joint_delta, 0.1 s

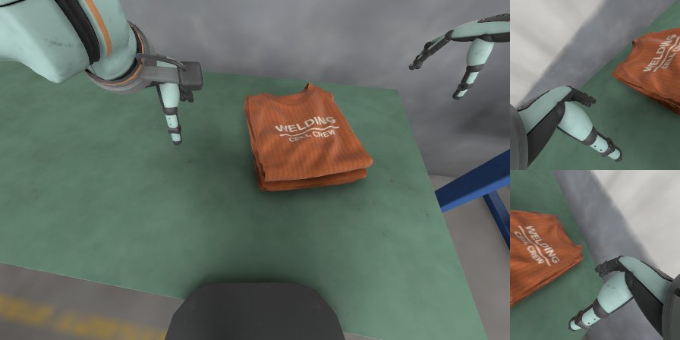R joints 107 101 -79 107 121 -70 33, 528 -342 253, 0 0 -100, 94 34 0, 81, tips 12 -10 103, 18 89 104, 3 90 105. L joints 118 70 -70 134 118 -110 128, 429 117 252, 0 0 -100, -100 -3 0, 81, tips 13 11 103, 18 -86 105, 3 -89 105. Torso joints 171. Base. Head 0 45. Camera 186 -1 471, 53 0 -85, 0 -100 0

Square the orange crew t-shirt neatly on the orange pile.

done
